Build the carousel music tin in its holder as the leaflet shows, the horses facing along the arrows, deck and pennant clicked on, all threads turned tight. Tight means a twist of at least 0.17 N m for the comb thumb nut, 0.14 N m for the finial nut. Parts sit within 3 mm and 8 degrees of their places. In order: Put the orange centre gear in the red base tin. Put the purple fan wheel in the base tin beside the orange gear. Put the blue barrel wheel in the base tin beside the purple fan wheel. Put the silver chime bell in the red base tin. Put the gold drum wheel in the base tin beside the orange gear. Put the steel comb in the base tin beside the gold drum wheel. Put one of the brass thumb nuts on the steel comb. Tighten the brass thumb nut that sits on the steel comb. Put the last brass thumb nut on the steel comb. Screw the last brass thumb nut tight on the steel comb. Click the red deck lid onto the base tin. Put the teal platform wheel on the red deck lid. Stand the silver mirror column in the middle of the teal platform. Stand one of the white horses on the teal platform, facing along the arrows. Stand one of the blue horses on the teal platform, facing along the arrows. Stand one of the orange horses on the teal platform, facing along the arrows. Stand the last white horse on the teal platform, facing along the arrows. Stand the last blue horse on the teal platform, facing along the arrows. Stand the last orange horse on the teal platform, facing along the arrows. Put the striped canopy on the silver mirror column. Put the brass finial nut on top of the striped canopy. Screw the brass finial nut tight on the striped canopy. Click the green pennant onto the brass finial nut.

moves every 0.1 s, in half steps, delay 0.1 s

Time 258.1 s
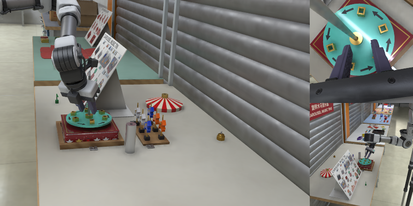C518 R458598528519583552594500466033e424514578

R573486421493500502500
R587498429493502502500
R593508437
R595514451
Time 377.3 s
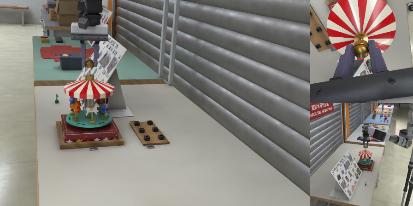C518 R456563536501600501402501482025e391495599

hold
hold
hold
R502504501
R502512501
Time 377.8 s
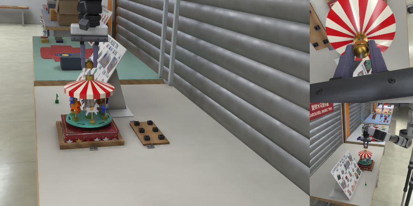C518 R456564536501600501402501479025e391495599

R502518501
R502520501
R502518501
R500514500
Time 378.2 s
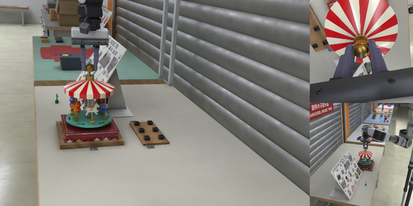C518 R457567536501600501402501479025e391496599

R500510500
hold
hold
hold
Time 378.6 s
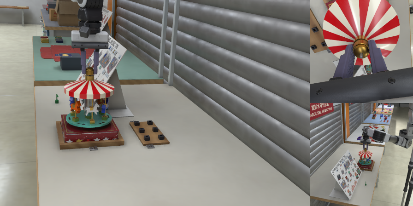C518 R457569536501600501402501479025e392497599

hold
R500500500500530500500
R500502500500564500500
R502502501498592499500
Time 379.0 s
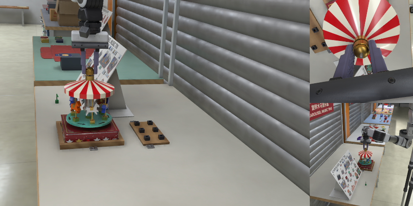C518 R457569536501600501400501492025e392499600

R502502501500606500500
R502502501500614500500
R502502501500616500500
R502502501500616500500e503536509
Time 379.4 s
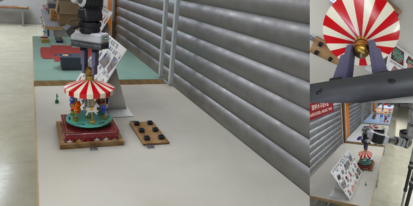C518 R457569536501600500415501552025e392503601

R502500501500616500500
R502502501500616500500
R502502501500616500500
R502500499500616500500
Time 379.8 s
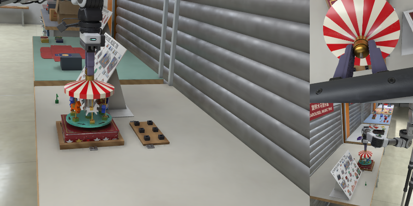C518 R457569536501600499478501597025e393509602

R502500499500616500500
R502500499500616500500
R502500499500618500500
R502500499500618500500
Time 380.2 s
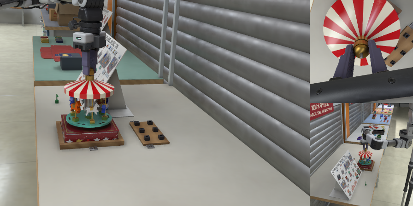C518 R457569536500600499562500578025e394515603

R502500499500616500500
R502500499500616500500
R502500499500616500500
R502500499500616500500
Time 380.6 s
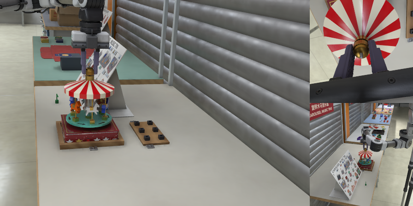C518 R457569536500600499598500519025e395518603

R502500499500616500500
R502500499500616500500
R502500499500616500500
R502500499500616500500
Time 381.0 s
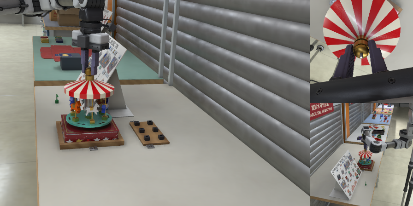C518 R457569536499600500582501443025e396521603

R502500499500618500500
R502500499500616500500e500492500
R501500498500614500500e498482499
R501500498500602500500
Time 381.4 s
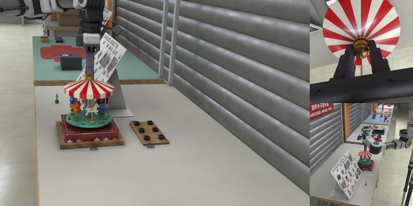C518 R457569536500600500516501401025e396523603

R502500499500586500500
R502500499500552500500
R502500499500522500500
hold
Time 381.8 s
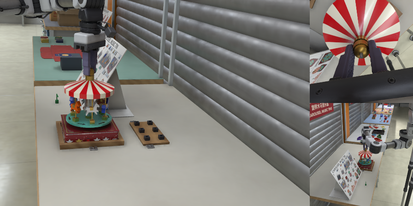C518 R457569536500600501459501409025e396522603

hold
R502500501500498500511
hold
hold
hold
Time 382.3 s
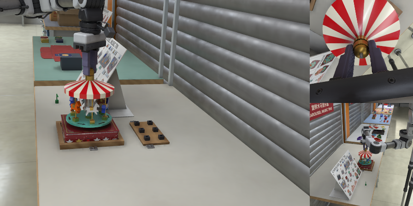C518 R457569536500600501457501410027e396522603

R500502500500500500500
hold
R498500499500494500500
R500494500500468500500
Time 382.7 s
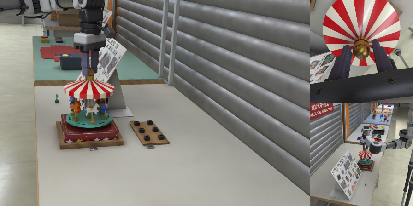C518 R457570536500600501457501410036e396523603

R500492500498436499500
R500492500498408499500
R500498500500392500500
R500500500500386500500
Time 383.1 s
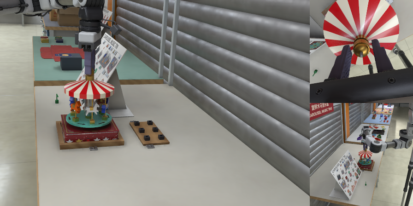C518 R457568536500600500503500400036e395520603

R500500500500384500500
R498500499500382500500
R500500500500382500500
R500500500500382500500e499484498
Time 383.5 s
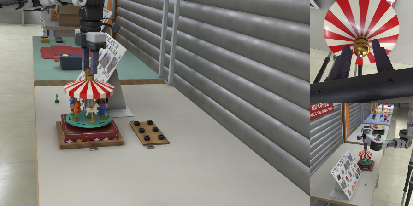C518 R457568536500600500574500433036e395516603

R500500500500384500500
R500500500500384500500
R500500500500384500500
R500500500500382500500
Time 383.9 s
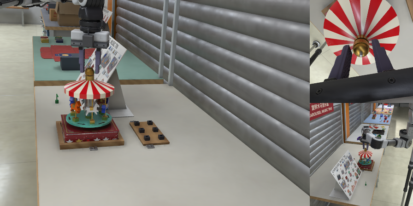C518 R457568536500600500600500507036e394512602

R500500500500382500500
R500500500500382500500
R500500500500382500500
R499500502500384500500
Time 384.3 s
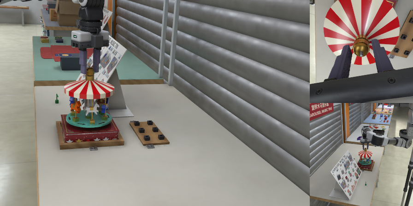C518 R457568536500600500563500577036e393506601

R500500500500384500500e493474496
R500500500500382500500
R500500500500382500500e499490496
R500500500500384500500e499504502
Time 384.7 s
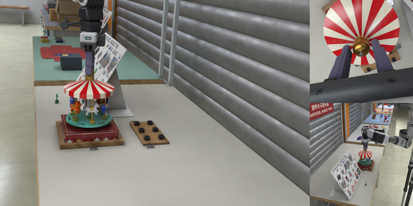C518 R457568536500600500488500599036e392500600

R500500500500384500500
R500500500502382501500e500498500
R500500500502382501500e502506501
R500500500500384500500
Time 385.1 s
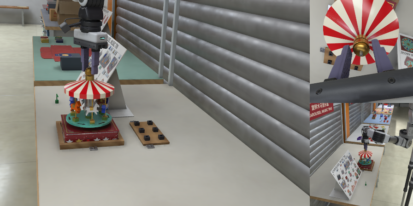C518 R457568536500600500420500560036e392499600

R500500500500386500500e500498500
R500500500500396500500e501508502
R500500500500414500464
R500500500500448500500
